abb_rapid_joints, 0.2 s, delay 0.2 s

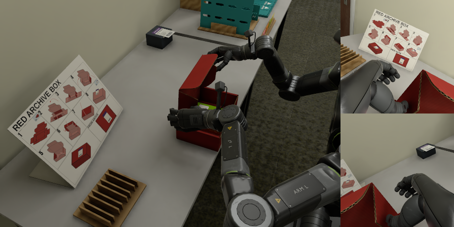R joints 47 22 -15 122 23 -84 87, 587 -142 964, 49 69 -53, 82 -57 1, 55, tips 15 12 124, 21 82 125, 4 82 126, -13 83 122, -28 84 109. L joints 101 57 -90 127 29 -65 146, 573 150 964, 56 -64 -53, -76 -65 0, 54, tips 15 -12 124, 21 -82 126, 4 -82 125, -13 -82 122, -27 -84 109. Torso joints 176. Base. Camera 255 804 1647, 35 -63 -69, -89 -46 -3
T_ROB_R: MoveAbsJ [46.7,22.1,-14.8,122.4,22.6,-83.9,86.5], vmax, fine, tool0;
T_ROB_R: g_MoveTo 55.0;
T_ROB_R: Set_thumb [15.1,12.1,124.1];
T_ROB_R: Set_index [21.4,82.4,125.4];
T_ROB_R: Set_middle [4.1,81.7,125.5];
T_ROB_R: Set_ring [-13.0,82.6,121.6];
T_ROB_R: Set_little [-27.7,84.1,108.9];
T_ROB_L: MoveAbsJ [101.3,57.3,-89.8,126.7,29.3,-65.0,146.0], vmax, fine, tool0;
T_ROB_L: g_MoveTo 54.4;
T_ROB_L: Set_thumb [14.9,-12.5,123.9];
T_ROB_L: Set_index [21.4,-82.1,125.7];
T_ROB_L: Set_middle [4.1,-81.7,125.5];
T_ROB_L: Set_ring [-12.7,-81.8,121.9];
T_ROB_L: Set_little [-27.1,-83.9,109.0];
Set_torso [175.9];
Set_base [0.0,0.0,0.0];

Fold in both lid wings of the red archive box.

T_ROB_R: MoveAbsJ [45.0,23.2,-12.7,120.1,30.5,-76.0,80.5], vmax, fine, tool0;
T_ROB_R: g_MoveTo 57.9;
T_ROB_R: Set_thumb [15.8,9.0,124.2];
T_ROB_R: Set_index [21.4,82.6,125.1];
T_ROB_R: Set_middle [4.1,81.8,125.2];
T_ROB_R: Set_ring [-13.0,82.7,121.6];
T_ROB_R: Set_little [-27.7,84.2,108.9];
T_ROB_L: MoveAbsJ [99.3,59.9,-89.4,125.0,27.2,-52.9,142.0], vmax, fine, tool0;
T_ROB_L: g_MoveTo 58.4;
T_ROB_L: Set_thumb [16.9,-8.6,124.7];
T_ROB_L: Set_index [21.4,-82.2,125.7];
T_ROB_L: Set_middle [4.2,-81.4,125.5];
T_ROB_L: Set_ring [-12.7,-82.0,121.9];
T_ROB_L: Set_little [-27.2,-84.0,108.9];
